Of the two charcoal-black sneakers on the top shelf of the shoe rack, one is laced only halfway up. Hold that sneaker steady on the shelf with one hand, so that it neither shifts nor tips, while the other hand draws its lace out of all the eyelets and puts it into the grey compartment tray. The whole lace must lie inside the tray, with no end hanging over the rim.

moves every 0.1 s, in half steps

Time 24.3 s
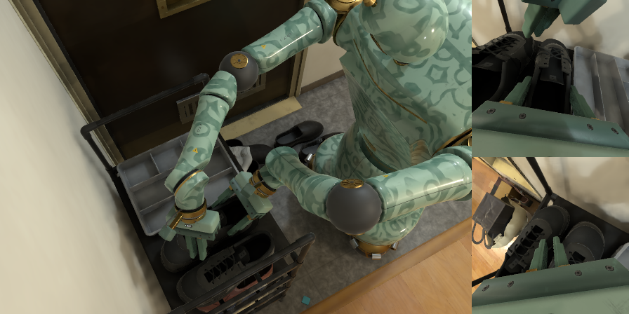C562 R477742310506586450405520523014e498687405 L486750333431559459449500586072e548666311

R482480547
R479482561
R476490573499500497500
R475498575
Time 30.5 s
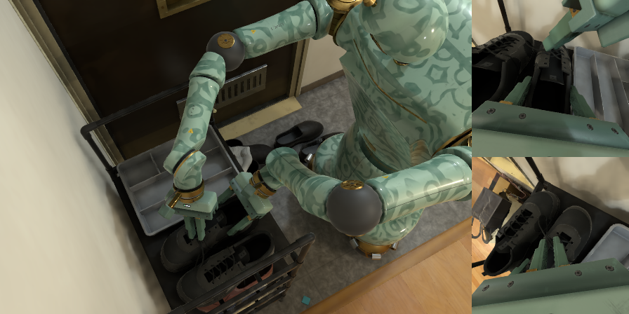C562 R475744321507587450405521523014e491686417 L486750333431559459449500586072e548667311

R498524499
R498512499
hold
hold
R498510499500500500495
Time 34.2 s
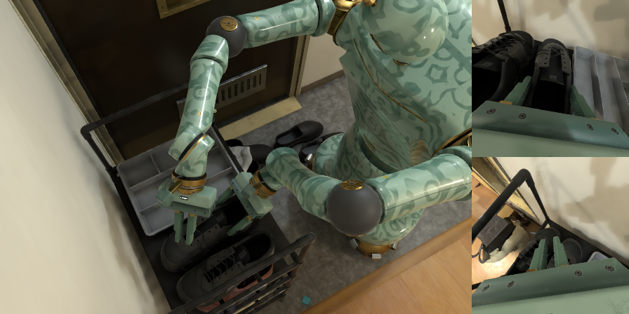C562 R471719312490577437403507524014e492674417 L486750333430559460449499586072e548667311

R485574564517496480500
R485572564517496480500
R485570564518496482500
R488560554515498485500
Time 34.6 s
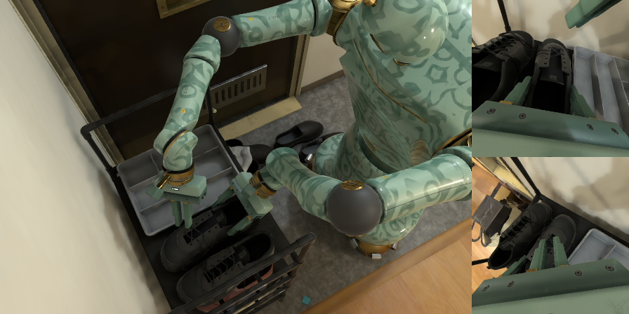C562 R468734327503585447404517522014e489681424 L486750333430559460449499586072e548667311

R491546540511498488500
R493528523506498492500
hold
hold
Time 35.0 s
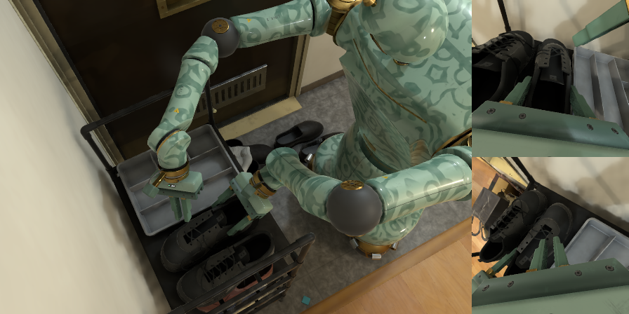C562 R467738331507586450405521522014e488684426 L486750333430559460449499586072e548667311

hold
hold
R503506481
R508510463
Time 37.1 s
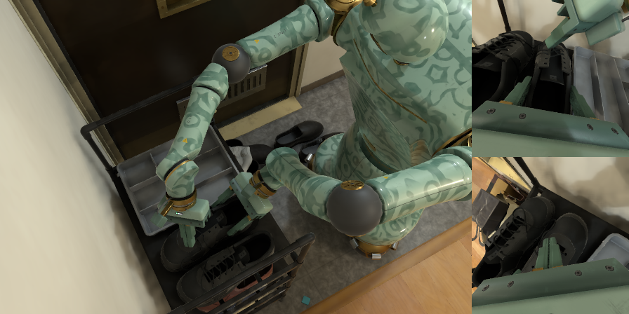C562 R471747317507586450405520522001e494690411 L486750333430559460449499586072e548667311

R502478496
R500476496
R500486496501500498500
hold
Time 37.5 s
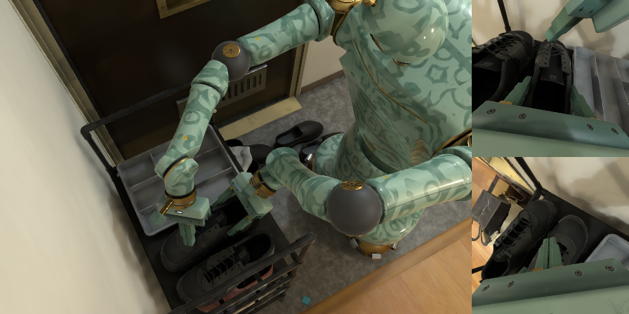C562 R471743317507587451405520522001e495687411 L486750333430559460449499586072e548667311

hold
hold
R501490498
R502474496499500502500
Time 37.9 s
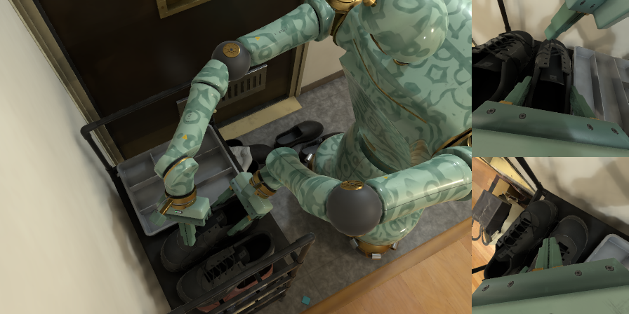C562 R471742317507587451405520522001e495687411 L486750333430559460449499586072e548667311

R503448495496502507500
R505424494493504510500
R508400497489504512500
R512390499489504517500
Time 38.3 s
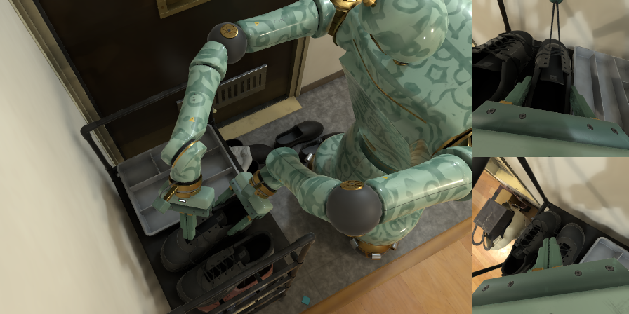C562 R473724316498584446404513524001e493677415 L486750333430559460449499586072e548667311

R512388499488504519500
R510386498486506518500
R509388500487506516500e508434524
R510392503489506512500e512436520
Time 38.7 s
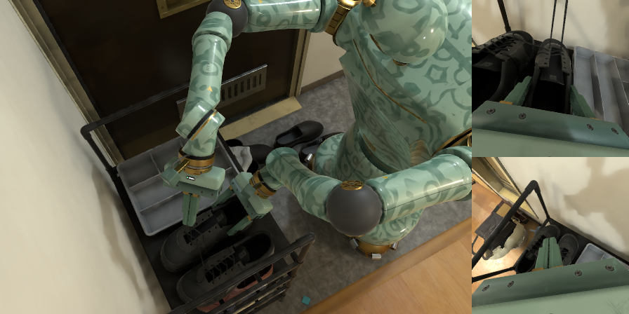C562 R475703316485579440404503527001e493663421 L486750333430559460449499586072e548667311

R509396505491508509500e515442515
R507402504490508506500e515450510
R505404503491508504500e518454509
R506404505492508503500e520456506
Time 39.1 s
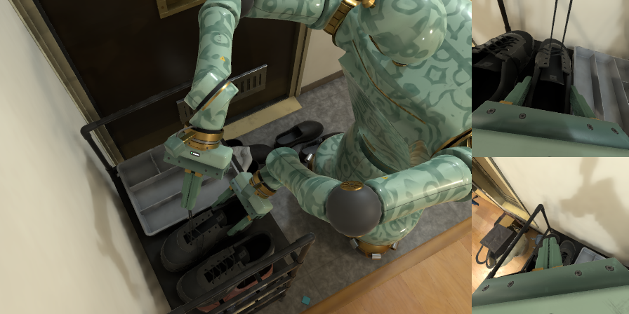C562 R477682317477574437406499533001e497651424 L486750333430560460449499586072e548666311

R506404505492508503500e521458507
R506408505492510503500e523460503
R506408505490510502500e525460504
R508394506489508503500
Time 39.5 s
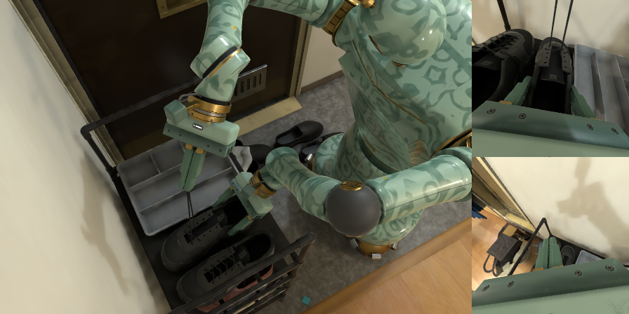C562 R479660319471570434409500540000e502643424 L487751334431561460450500586072e548666311

R507398513491510504500
R507394513488512505500
R504406518492514503500
R499416520494514503500
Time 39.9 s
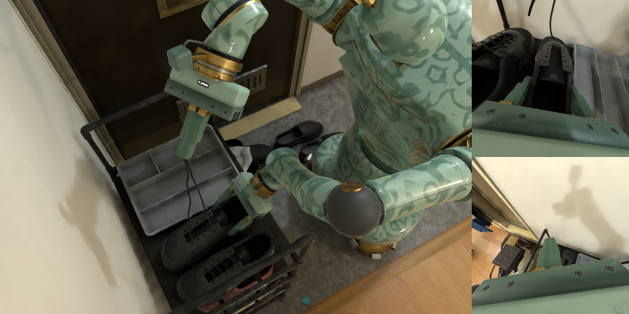C562 R481637322463564433413500549000e509633424 L487751334431561461450499587072e548667310

R496436516496512503500
R497460510496508503500
R498482504
hold
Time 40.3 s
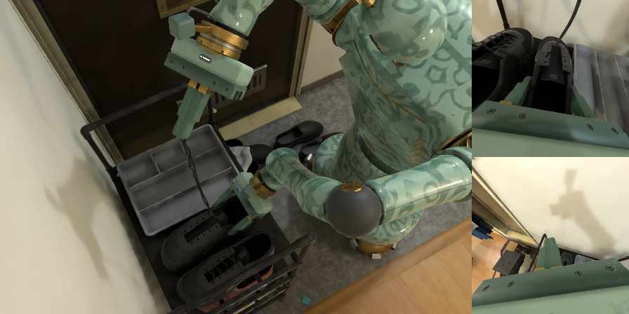C562 R480629324458562433415500553000e513629424 L487751334431561461450499587072e548667310

hold
hold
hold
hold
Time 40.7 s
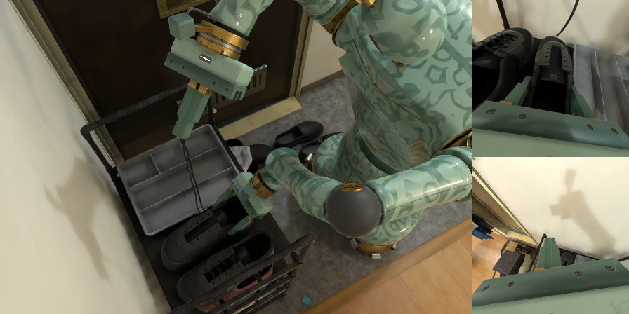C562 R481629324458562433415500553000e513629424 L487751334431561461450499587072e548667310

hold
hold
hold
hold
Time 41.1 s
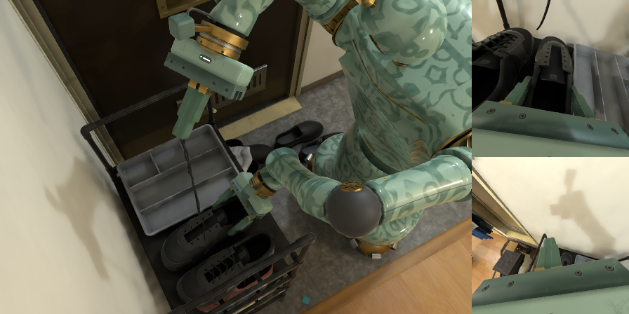C562 R480629324458562433415500553000e513629424 L487751334431561461450499587072e548667310

hold
hold
hold
hold
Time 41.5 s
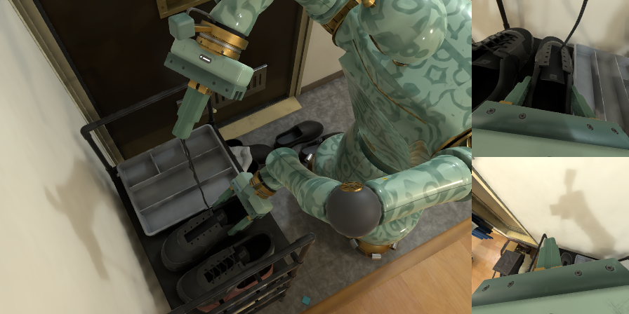C562 R480629324458562433415500553000e513629424 L487751334431561461450499587072e548667310

hold
hold
hold
hold
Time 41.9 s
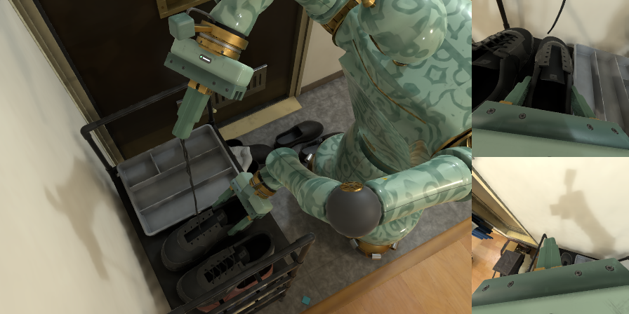C562 R480629324458562433415500553000e513629424 L487751334431561461450499587072e548667310

hold
hold
hold
hold
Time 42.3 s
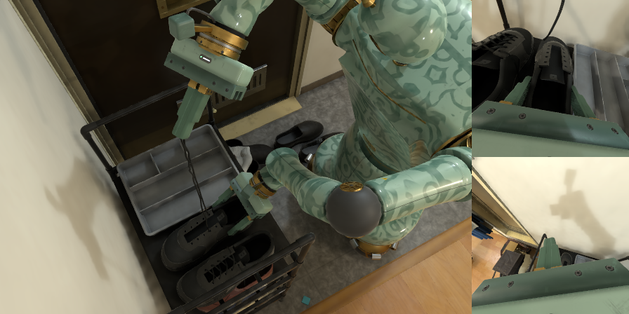C562 R480629324458562433415500553000e513629424 L487751334431561461450499587072e548667310

hold
hold
hold
hold
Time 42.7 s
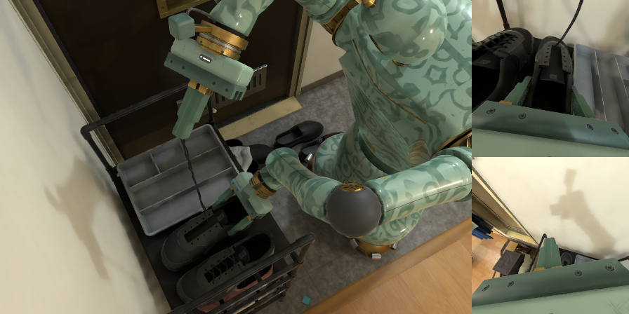C562 R480629324458562433415500553000e513629424 L487751334431561461450499587072e548667310

hold
hold
hold
hold
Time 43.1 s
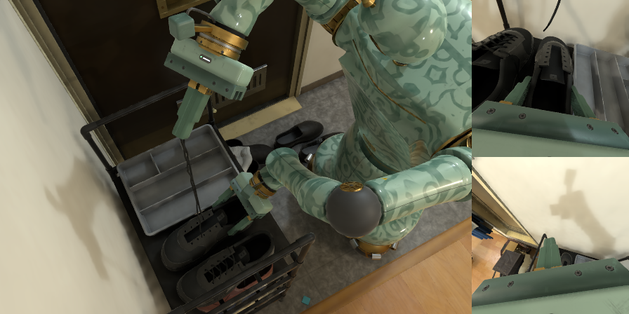C562 R480629324458562433415500553000e513629424 L487751334431561461450499587072e548667310

hold
hold
hold
hold
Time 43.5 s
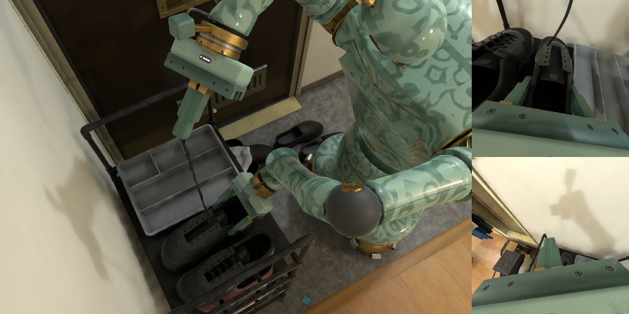C562 R480629324458562433415500553000e513629424 L487751334431561461450499587072e548667310

hold
hold
hold
hold
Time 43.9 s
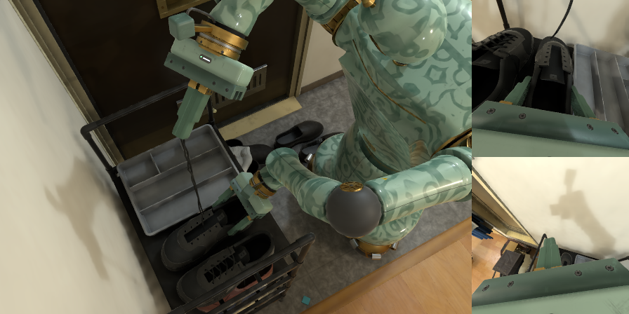C562 R480629324458562433415500553000e513629424 L487751334431561461450499587072e548667310

hold
hold
hold
hold
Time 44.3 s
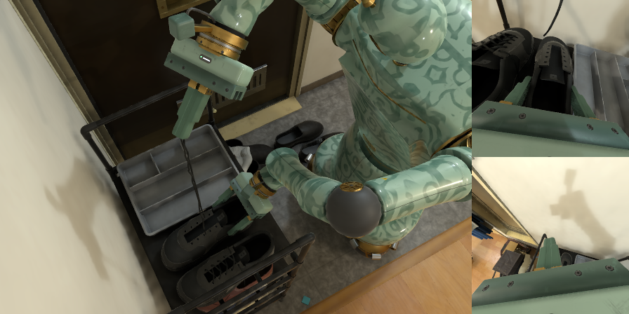C562 R480629324458562433415500553000e513629424 L487751334431561461450499587072e548667310

hold
hold
hold
hold
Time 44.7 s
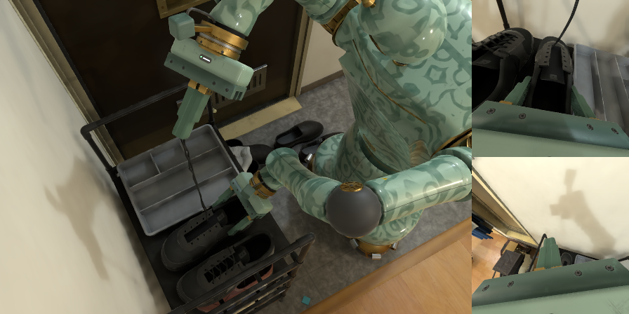C562 R480629324458562433415500553000e513629424 L487751334431561461450499587072e548667310

hold
hold
hold
hold
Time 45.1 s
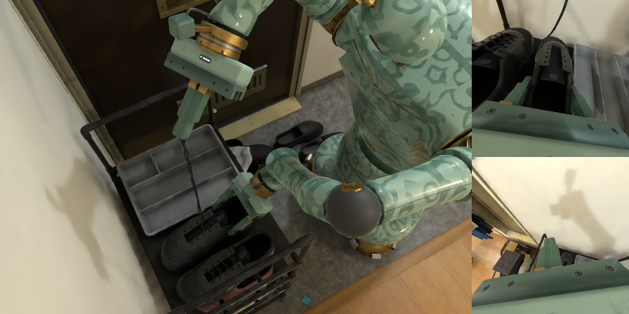C562 R480629324458562433415500553000e513629424 L487751334431561461450499587072e548667310

hold
hold
hold
hold
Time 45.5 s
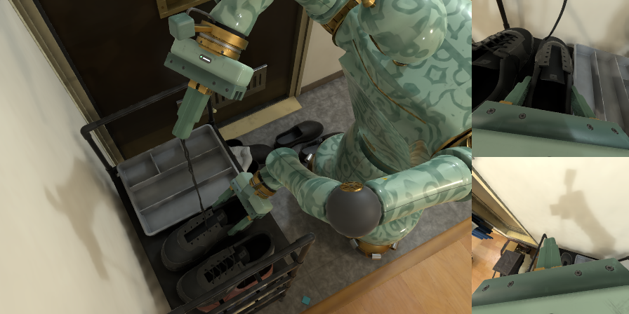C562 R480629324458562433415500553000e513629424 L487751334431561461450499587072e548667310

hold
hold
hold
hold
